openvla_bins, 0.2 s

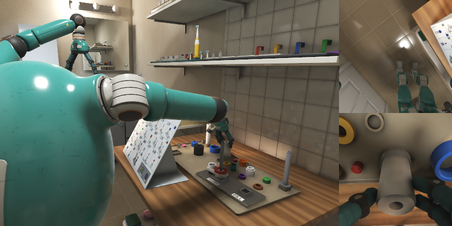R 298 161 1120, 34 88 34, -44 -17 88, 38, tips 0 -28 146, 12 27 147, -12 28 147. L -441 -209 1073, -1 98 20, 98 5 -19, 126, tips 0 75 145, 12 -74 147, -12 -74 147. Base. Camera 463, 1 -98 -21

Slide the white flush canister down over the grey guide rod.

128 128 128 128 128 128 44 128 137 126 128 126 127 128 122 127 128 128 128 128 128 128 255 128 128 128 128 128 128 128 128 128 128 128 128
